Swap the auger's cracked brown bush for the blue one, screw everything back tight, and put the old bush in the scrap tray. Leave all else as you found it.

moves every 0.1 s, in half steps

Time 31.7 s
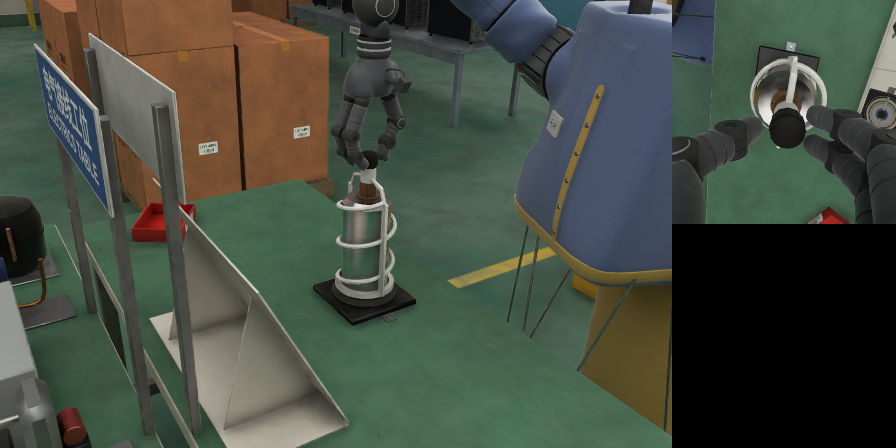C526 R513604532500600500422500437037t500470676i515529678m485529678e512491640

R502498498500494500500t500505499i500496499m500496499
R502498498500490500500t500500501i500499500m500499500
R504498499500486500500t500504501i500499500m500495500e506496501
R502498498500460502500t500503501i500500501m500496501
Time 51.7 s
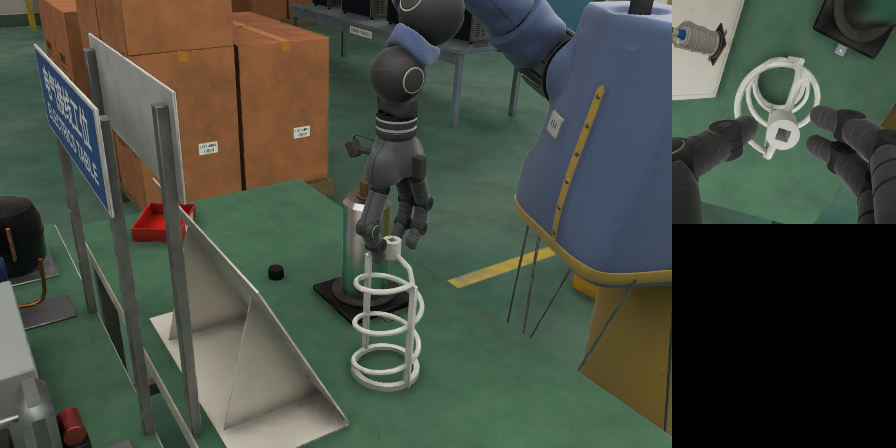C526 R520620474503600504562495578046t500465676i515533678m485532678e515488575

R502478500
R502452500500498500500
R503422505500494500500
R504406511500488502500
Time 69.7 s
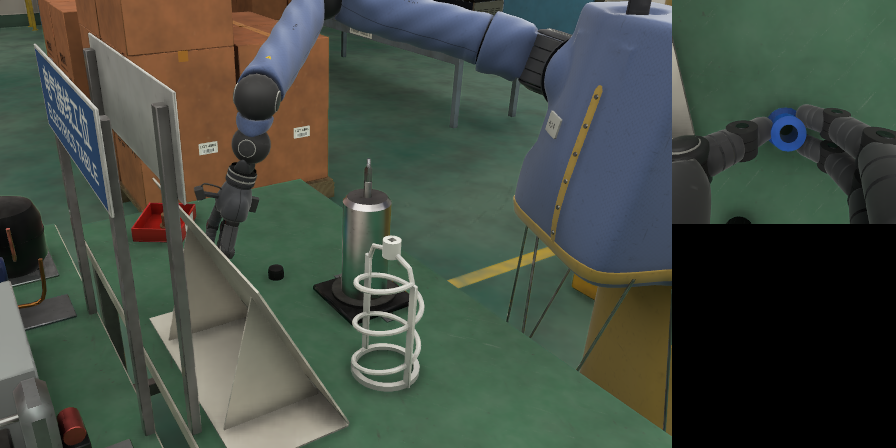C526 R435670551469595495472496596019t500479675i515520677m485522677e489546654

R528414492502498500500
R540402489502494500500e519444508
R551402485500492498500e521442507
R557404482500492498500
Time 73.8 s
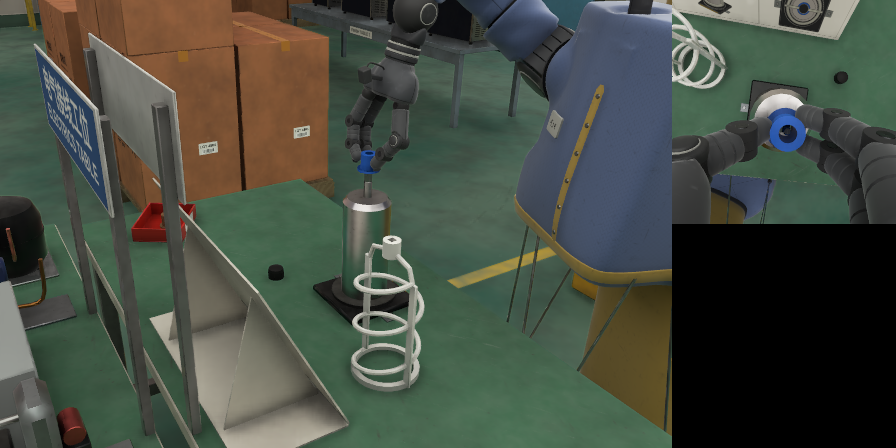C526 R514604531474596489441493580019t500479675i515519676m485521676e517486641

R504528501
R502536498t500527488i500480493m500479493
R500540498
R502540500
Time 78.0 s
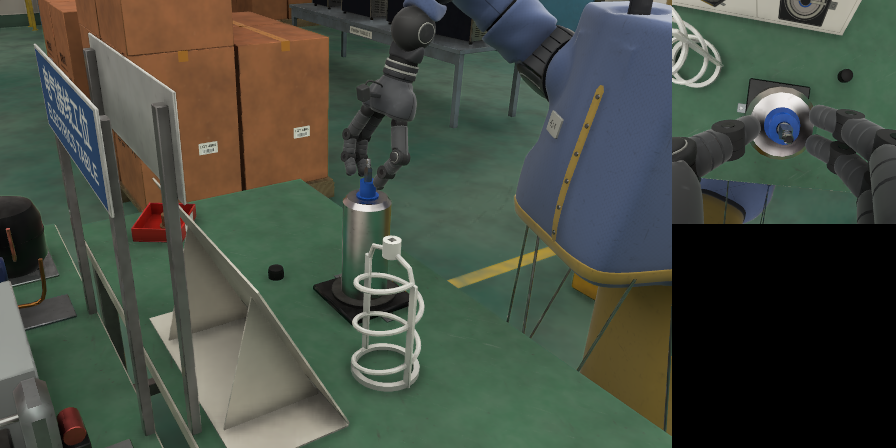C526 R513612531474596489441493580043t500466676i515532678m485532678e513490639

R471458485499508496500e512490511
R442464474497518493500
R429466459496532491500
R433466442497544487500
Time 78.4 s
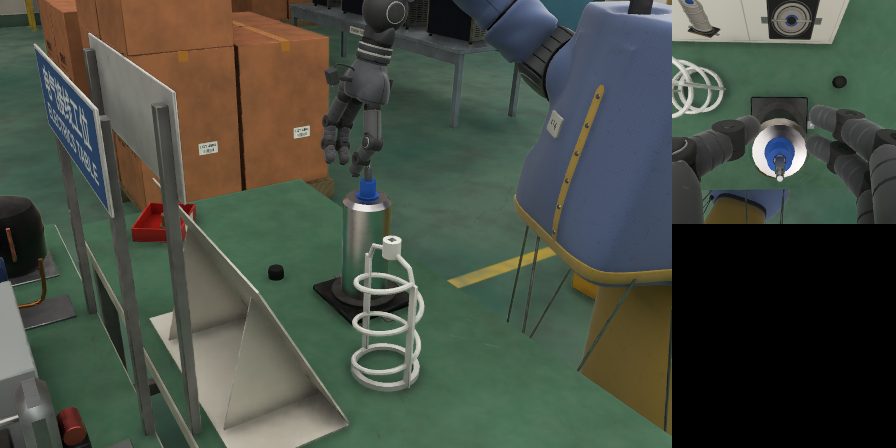C526 R503604526478597490452498588043t500466676i515532678m485532678e513489638

R456464422497552485500
R485464406495556485500e488494409
R514470401497558487500e498486399
R537474400499560487500e517470391
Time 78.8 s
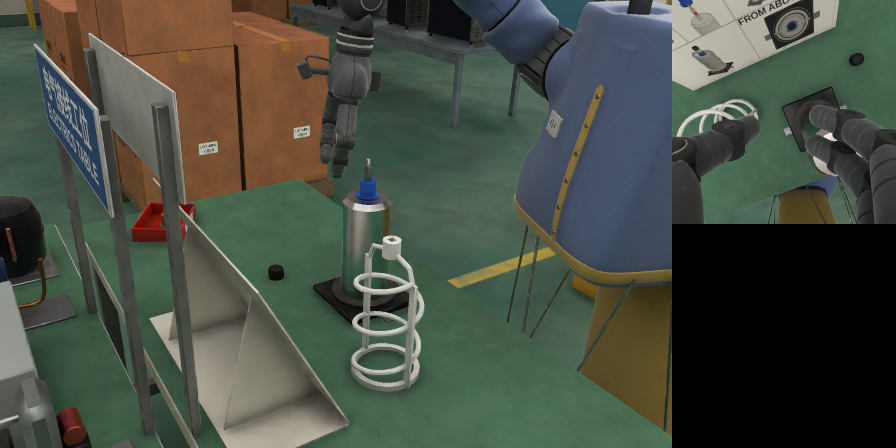C526 R499597505488599497497503600043t500466676i515532678m485532678e511487619

R553478401499560485500e518478393
R560482407501560486500e506498403
R564494410501560486500e510498402
R564506410503560486500e514496401
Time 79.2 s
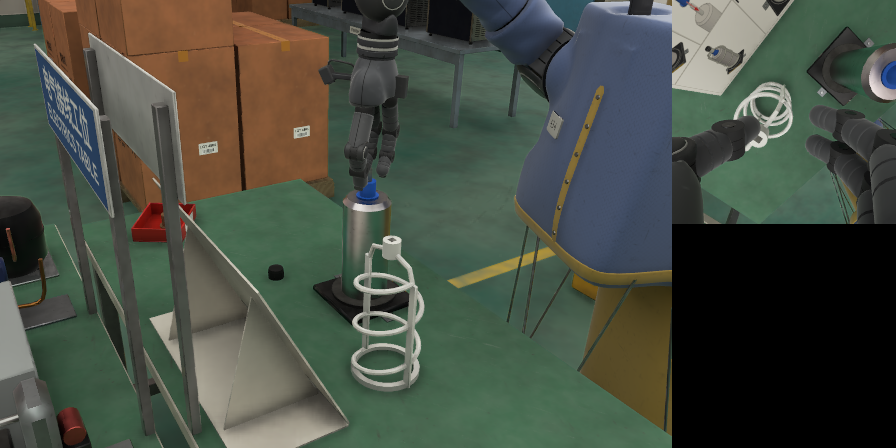C526 R512595486497600502540500592043t500466676i515532678m485532678e515483596

R557522421504552491500e502516410
R547544439504538493500e482540428
R527554463501522494500e473544455
R512548482498510498500
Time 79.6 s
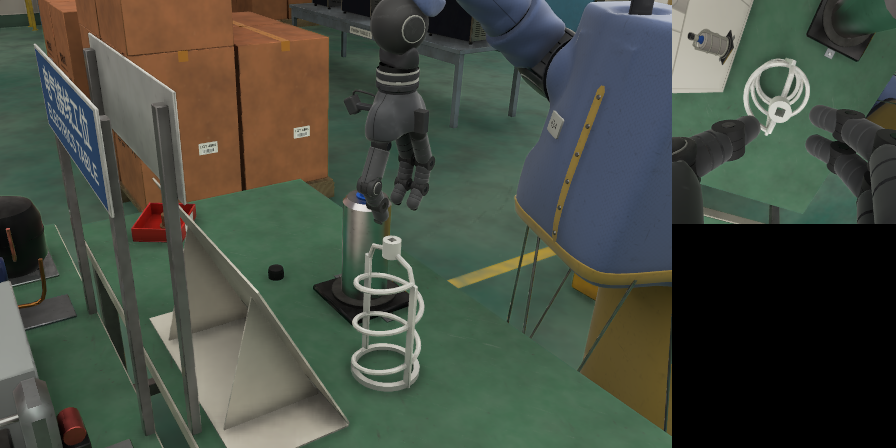C526 R520603475503600505561495579043t500466676i515532678m485532678e514488580

R506532493
hold
R504500501500500500500
hold
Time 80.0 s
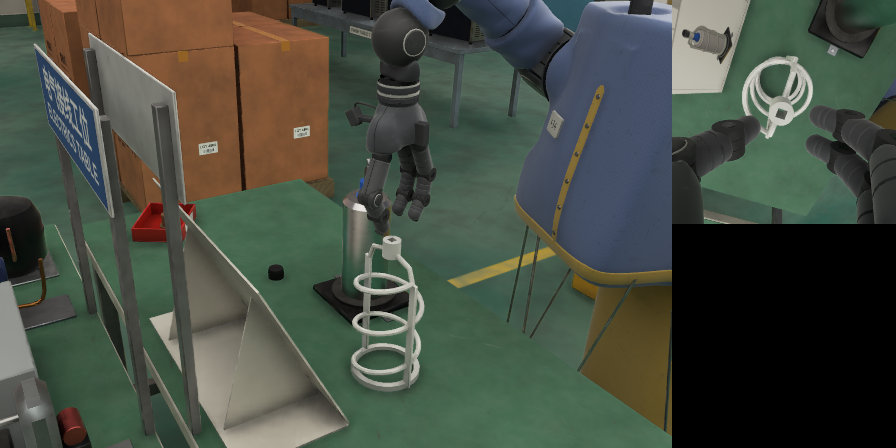C526 R521607474503600504562495578043t500466676i515532678m485532678e512491579

R502498498
hold
R500502498
R497514495
R495530495
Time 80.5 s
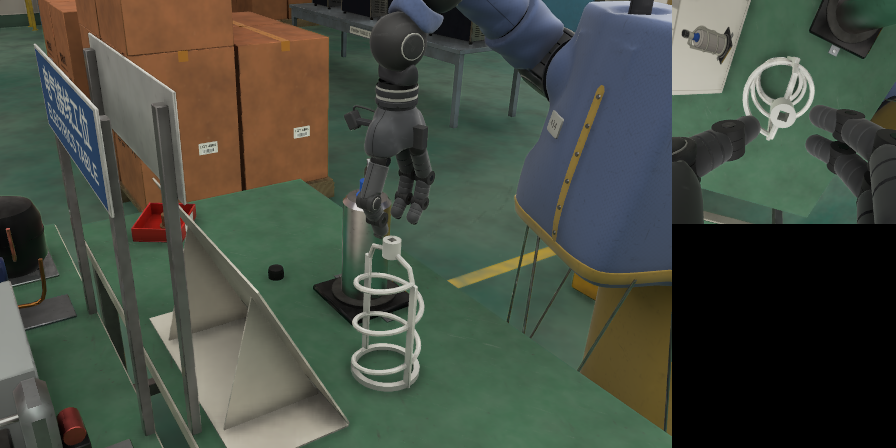C526 R520608474503600504562495578043t500466676i515532678m485532678e511492579

R497542495
R498548498
R500538498
R504526499
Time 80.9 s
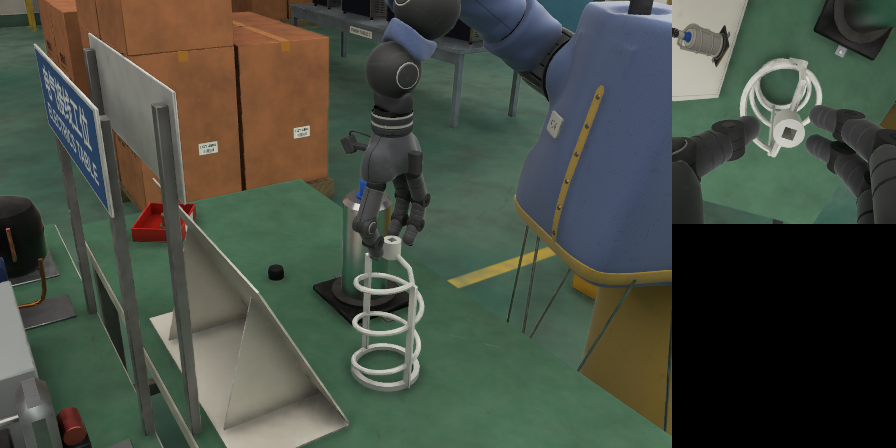C526 R519618474503600504562495578043t500466676i515532678m485532678e508497577

R504510499
hold
R502498498
hold
Rt500504500i500495500m500495500
Rt500511500i500488500m500488500
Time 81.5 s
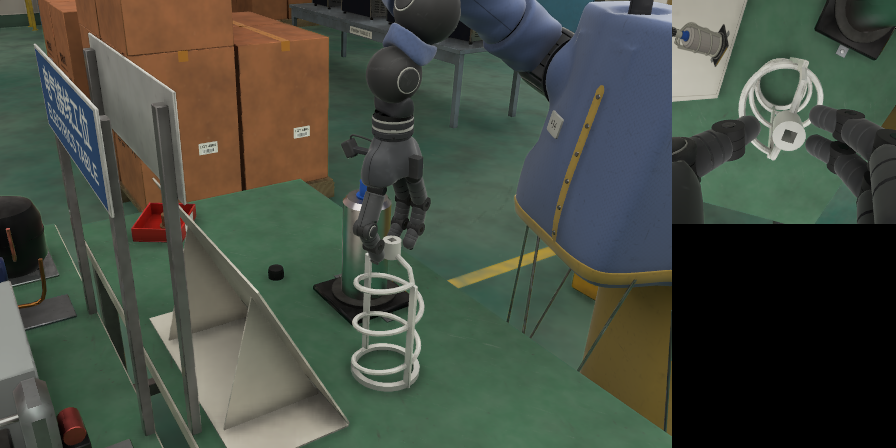C526 R519619474503600504562495578043t500467676i515532678m485532678e507498576

hold
Rt500511500i500488500m500489500
Rt500502499i500498499m500498499
Rt500509496i500494497m500492497
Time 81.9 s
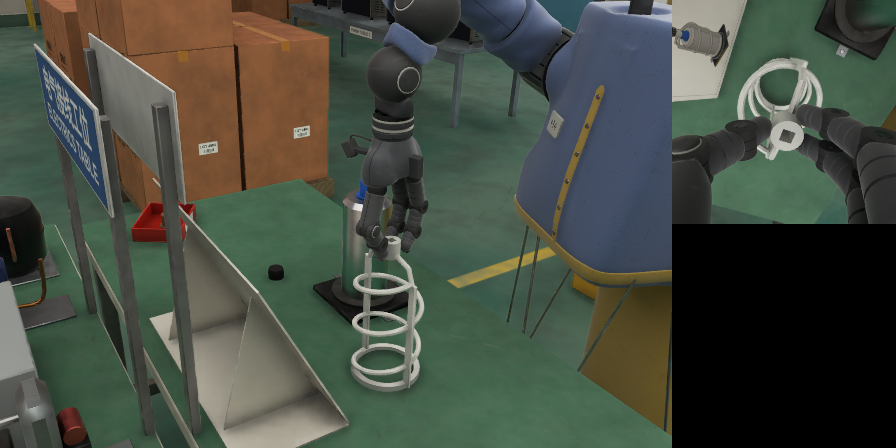C526 R519619474503600504562495578021t500478676i515520678m485521679e507498576

Rt500518491i500487494m500485493
Rt500522490i500485494m500483493
Rt500522491i500484494m500481493
Rt500517494i500488496m500485495
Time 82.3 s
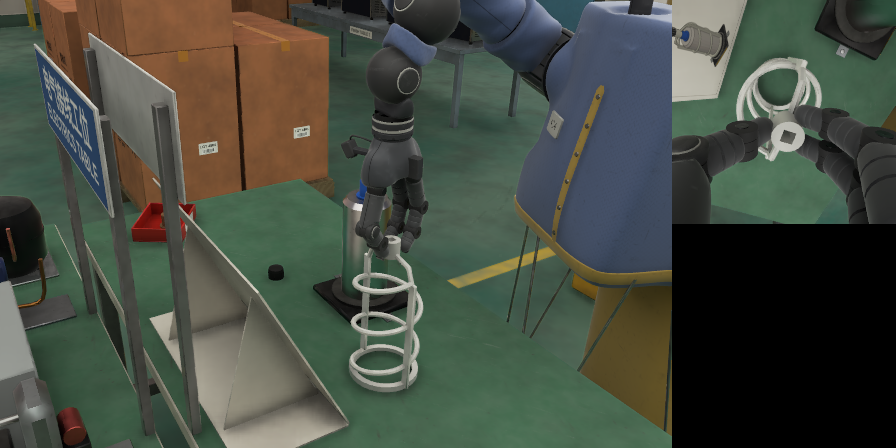C526 R519619474503600504562495578017t500480675i515518676m485520677e507498576

hold
hold
R502476498t500517493m500484494
R502450498
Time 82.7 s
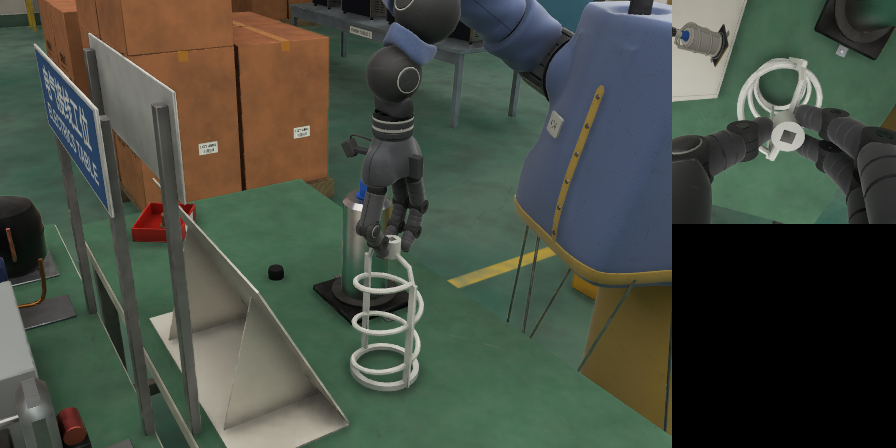C526 R519618473503600504562495578017t500480675i515519677m485521677e508498577

R503420503e529456517
R504400511t500518492i500486495m500483494e535446525
R501390521t500521491i500484494m500481493e537442535
R502390529t500524489i500482493m500478492e537444543
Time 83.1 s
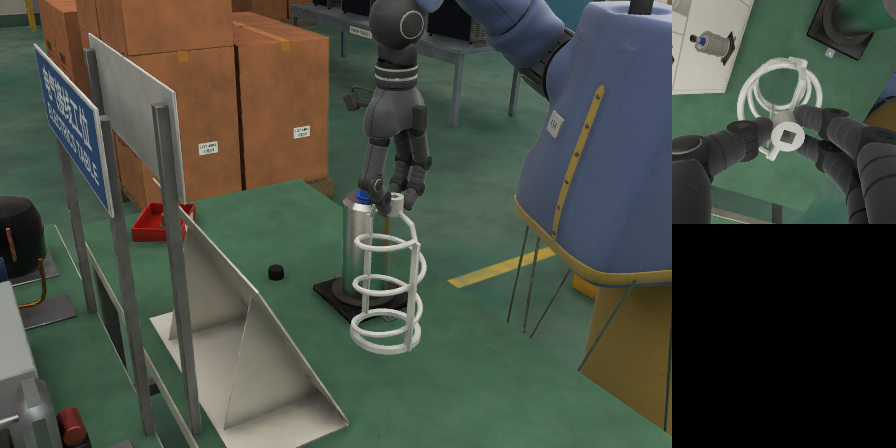C526 R519602475503600504562495578017t500480675i515519677m485520677e515487582

R500390535t500525488i500481493m500477491e539446546
R501392539t500526487i500480492e540448548
R502394544502502500500m500477490e545450547
R502394546e549450548
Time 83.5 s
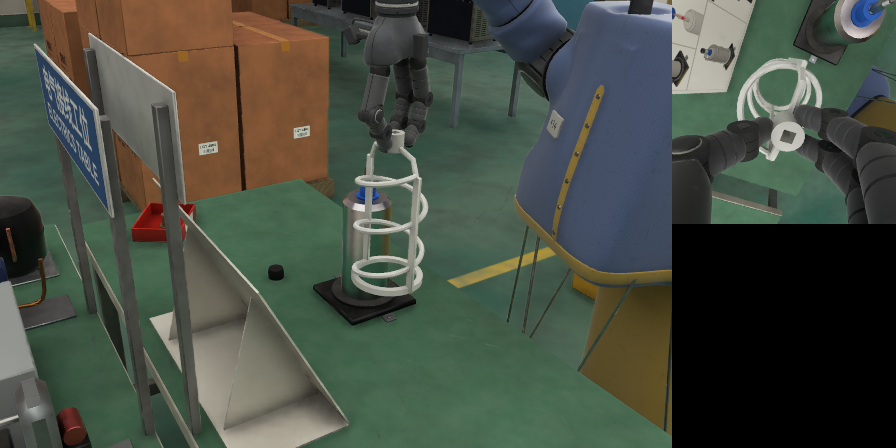C526 R519576484503600503563496578016t500480675i515518677m485520677e524475594

R501396548e549452548
R501398551e551452547
R499402557e555454547
R496406561500502500500e561454549
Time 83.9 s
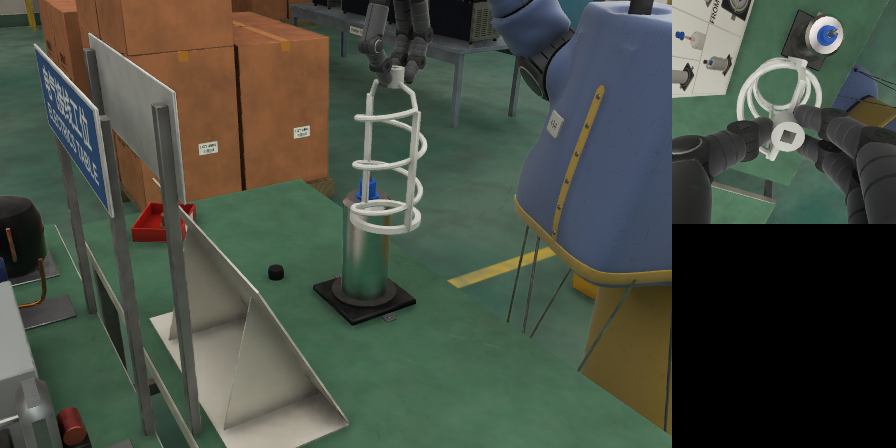C526 R519558494503600503563496578016t500480675i515518677m485520677e535465605

R495414567e581444551
R493424574e585446552
R491442586e588450557
R487466593e590456564
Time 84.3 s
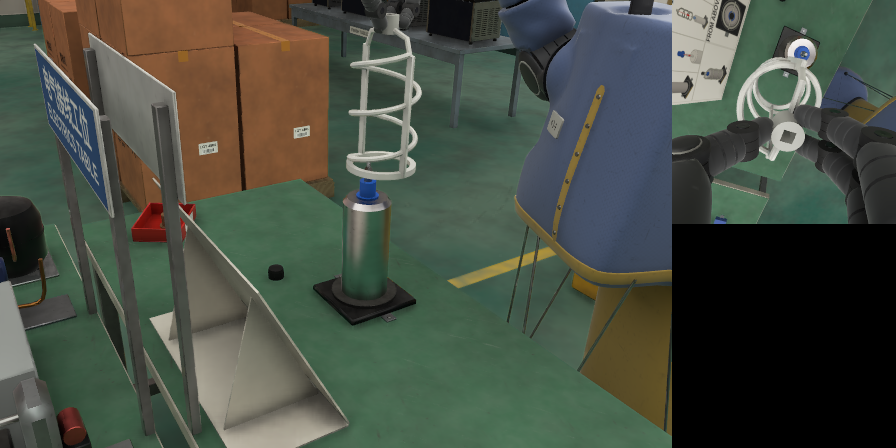C526 R516540512503600503564496577016t500480675i515518677m485520677e552454618

R485500591502502500500e555478566
R487532577e506506565
R486566552e467526556
R493582531e449534544
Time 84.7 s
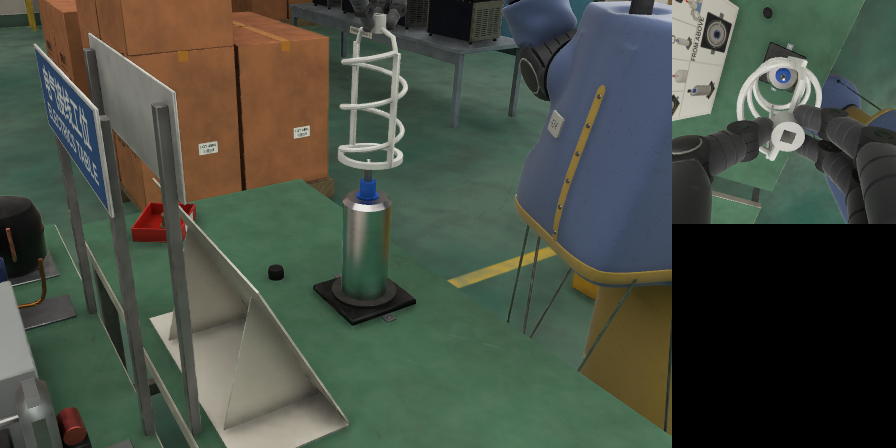C526 R513546529503600503564496576016t500480675i515518677m485520677e556454632

R499574512e453530526
R504550501e466522515
R507524497e480514508
Re491506504
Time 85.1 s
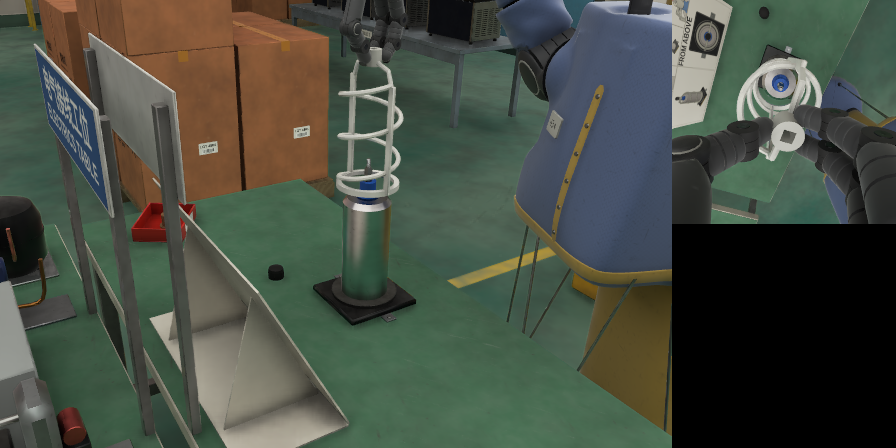C526 R512558531503600504564495577016t500480675i515518677m485520677e548458636

hold
hold
R500520498500502498500
R500546498501502496500
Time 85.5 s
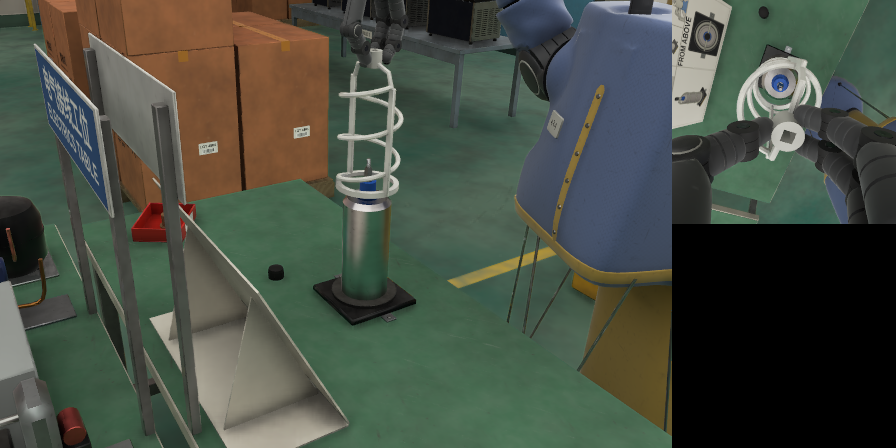C526 R513559531503600504565495576016t500480675i515518677m485520677e547459636

R500572498
R503590497e449536499
R505600497500500500500e446538496
R505600497e442542495
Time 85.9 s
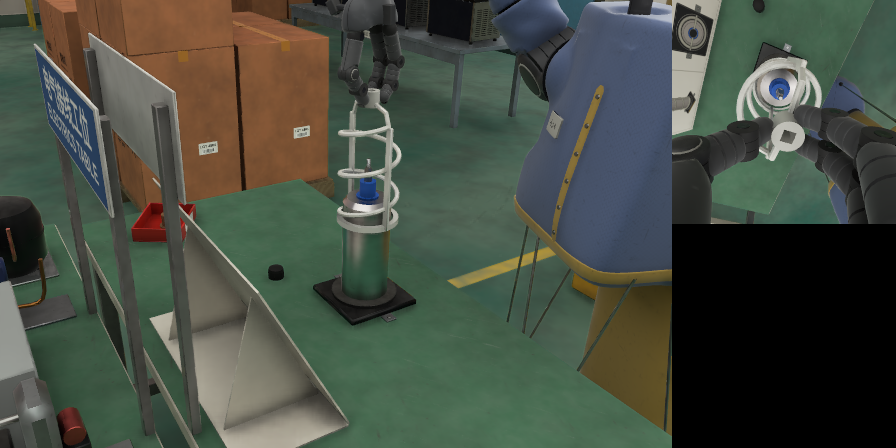C526 R512578531505600505565493576016t500480675i515518677m485520677e536466635

R502598498e442546495
R502590498500500500500e448544492
R502568498e461534493
R504546499e472524496
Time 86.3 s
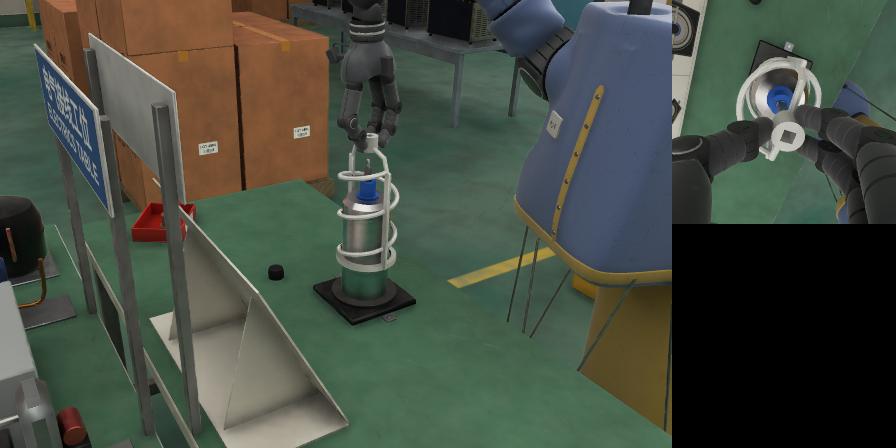C526 R512596531505600505565493576016t500480675i515518677m485520677e526475633

R504532499e480518497
R502530498
R502526498
R502522498
